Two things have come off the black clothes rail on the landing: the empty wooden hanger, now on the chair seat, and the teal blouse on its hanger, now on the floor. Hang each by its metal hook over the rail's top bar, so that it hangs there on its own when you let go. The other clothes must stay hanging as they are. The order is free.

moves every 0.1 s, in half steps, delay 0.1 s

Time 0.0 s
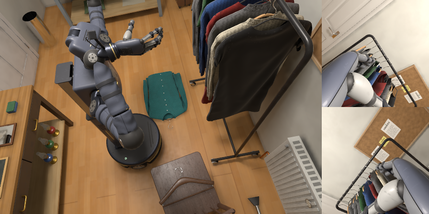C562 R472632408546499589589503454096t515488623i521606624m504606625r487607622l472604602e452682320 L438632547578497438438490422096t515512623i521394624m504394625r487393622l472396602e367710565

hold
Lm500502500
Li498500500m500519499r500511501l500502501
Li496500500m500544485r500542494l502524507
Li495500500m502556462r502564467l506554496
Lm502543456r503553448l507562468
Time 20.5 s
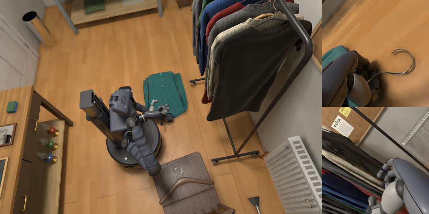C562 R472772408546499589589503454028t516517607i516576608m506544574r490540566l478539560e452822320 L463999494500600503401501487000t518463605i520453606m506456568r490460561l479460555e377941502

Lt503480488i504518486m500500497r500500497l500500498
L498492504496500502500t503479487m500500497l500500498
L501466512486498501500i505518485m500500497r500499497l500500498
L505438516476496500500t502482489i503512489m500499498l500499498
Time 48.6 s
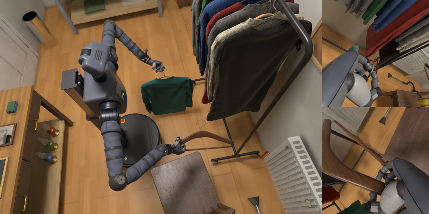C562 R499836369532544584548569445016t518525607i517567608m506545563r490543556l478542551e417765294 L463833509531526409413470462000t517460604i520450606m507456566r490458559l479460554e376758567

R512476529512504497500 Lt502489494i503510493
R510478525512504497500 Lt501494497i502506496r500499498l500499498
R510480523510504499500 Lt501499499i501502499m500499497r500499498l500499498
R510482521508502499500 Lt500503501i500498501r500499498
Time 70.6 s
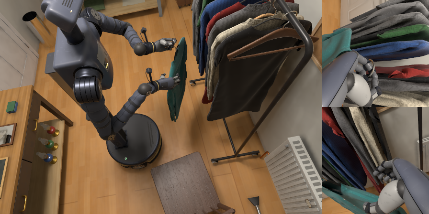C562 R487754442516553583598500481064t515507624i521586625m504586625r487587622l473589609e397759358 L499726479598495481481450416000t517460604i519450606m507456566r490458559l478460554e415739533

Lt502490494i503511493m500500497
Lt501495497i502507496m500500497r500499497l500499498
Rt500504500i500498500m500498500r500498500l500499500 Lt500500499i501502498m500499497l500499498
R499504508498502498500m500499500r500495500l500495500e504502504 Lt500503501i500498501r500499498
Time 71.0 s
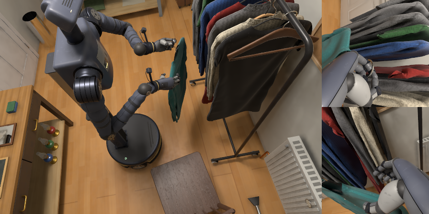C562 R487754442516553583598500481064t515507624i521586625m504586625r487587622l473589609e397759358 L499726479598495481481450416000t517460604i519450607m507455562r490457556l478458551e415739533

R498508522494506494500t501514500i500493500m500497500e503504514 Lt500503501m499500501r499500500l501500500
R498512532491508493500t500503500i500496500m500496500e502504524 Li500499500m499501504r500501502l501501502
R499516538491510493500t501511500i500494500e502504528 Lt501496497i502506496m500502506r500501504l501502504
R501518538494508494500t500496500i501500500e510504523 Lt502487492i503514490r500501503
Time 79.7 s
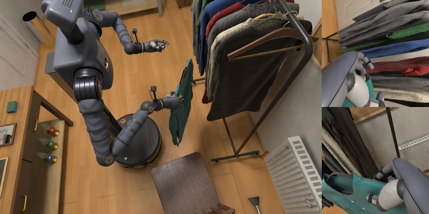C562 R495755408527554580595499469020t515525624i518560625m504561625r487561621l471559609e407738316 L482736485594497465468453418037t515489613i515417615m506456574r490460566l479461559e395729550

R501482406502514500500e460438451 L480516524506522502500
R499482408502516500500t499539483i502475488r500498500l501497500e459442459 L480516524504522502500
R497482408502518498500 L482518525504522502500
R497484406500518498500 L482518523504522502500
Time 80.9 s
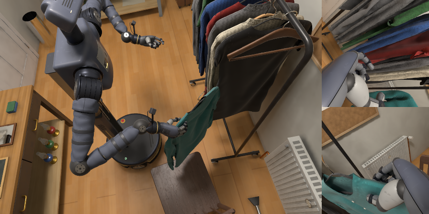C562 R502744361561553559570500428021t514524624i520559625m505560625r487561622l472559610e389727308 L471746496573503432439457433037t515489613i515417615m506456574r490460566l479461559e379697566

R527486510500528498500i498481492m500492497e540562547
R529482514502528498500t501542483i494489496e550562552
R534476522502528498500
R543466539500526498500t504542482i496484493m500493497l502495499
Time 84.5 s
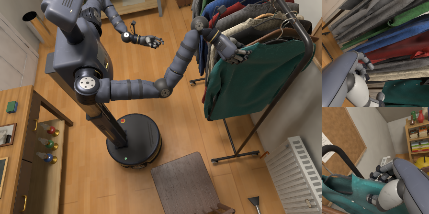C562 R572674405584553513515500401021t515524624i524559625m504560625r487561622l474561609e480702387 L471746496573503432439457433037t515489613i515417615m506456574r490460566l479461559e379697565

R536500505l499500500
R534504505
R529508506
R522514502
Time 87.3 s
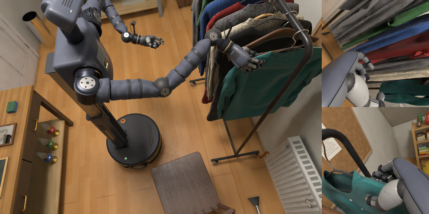C562 R587688405587547510515492401028t517522624i524565626m504564625r488563622l473564609e480704388 L471746496573503432439458433037t515489613i515417615m506456574r490460566l479461559e379697565

Rt498492501i498513500m500514500r500514500l500512500
Rt499497500i498505500r500510500l500508500
Rl500506500
hold
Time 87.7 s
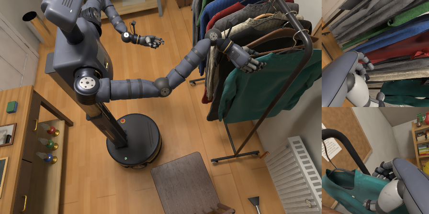C562 R587687405587547510515492401053t515512624i521581626m504580626r488580622l473580609e480704388 L471746496573503432439458433037t515489613i515417615m506456574r490460566l479461559e379697565

R496496500t500497500i500503500m500503500r500503500l500504500
R476482498t500495500i500505500m500505500r500505500l500503500e499510486
R452466496e498516478
R433458491l500502500
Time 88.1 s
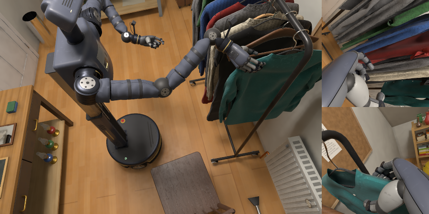C562 R583685405588547510515492402059t515510624i521584626m504584626r488584622l473585609e479706386 L471746497573503432439457433037t515489613i515417615m506456574r490460566l479461559e379697565

R419462488l500502500
R412486482502500500500r500501500
R410512481504500500500l500501500
R410528479504502502500e472560468
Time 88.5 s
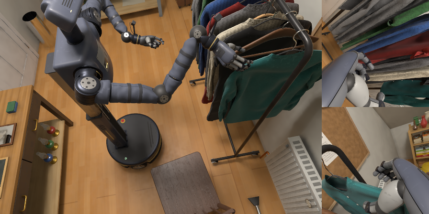C562 R566679402588547511516493401062t515508624i521585626m504585626r488586622l473588609e476716380 L471746496573503432439458433037t515489613i515417615m506456574r490460566l479461559e379697565

R410534479504502502500e470558468
R412534478506500500500e466556470
R414534478e464552473
R422530480504502502500e468544476
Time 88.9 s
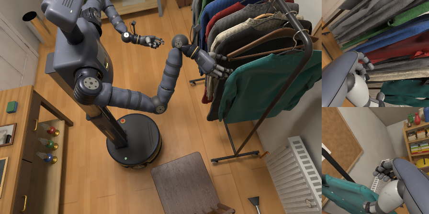C562 R546686398588546513516497401062t515508624i521585626m504585626r488586622l473588609e469728373 L471746496573503432439458433037t515489613i515417615m506456574r490460566l479461559e379697565

R431528485e470536480
R443524486502500502500e475530484
R453520487502500502500e479524486
R473512492
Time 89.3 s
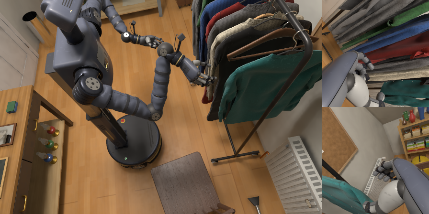C562 R532692394587547514516499401062t515508624i521585626m504585626r488586622l473588609e463735370 L471746496573503432439457433037t515489613i515417615m506456574r490460566l479461559e379697566

hold
hold
hold
hold
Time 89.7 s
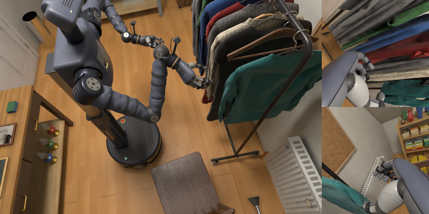C562 R530693394587547514515500401062t515508624i521585626m504585626r488586622l473588609e463735369 L471745496573503432439458433037t515489613i515417615m506456574r490460566l479461559e379697566

hold
hold
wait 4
R498500500
hold
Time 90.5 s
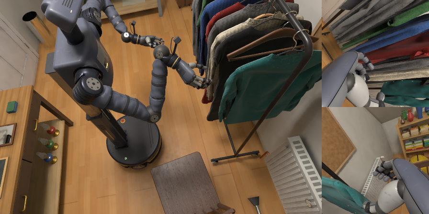C562 R530693394587547513515500401062t515508624i521585626m504585626r488586622l473588609e463735369 L471746496573503432439458433037t515489613i515417615m506456574r490460566l479461559e379697566

hold
hold
hold
hold
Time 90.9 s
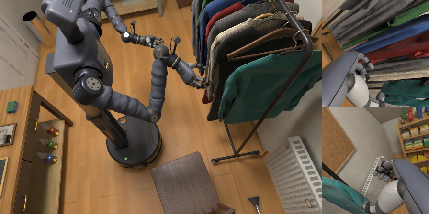C562 R530693394587547513515500401062t515508624i521585626m504585626r488586622l473588609e463735369 L471746496573503432439458433037t515489613i515417615m506456574r490460566l479461559e379697566

done
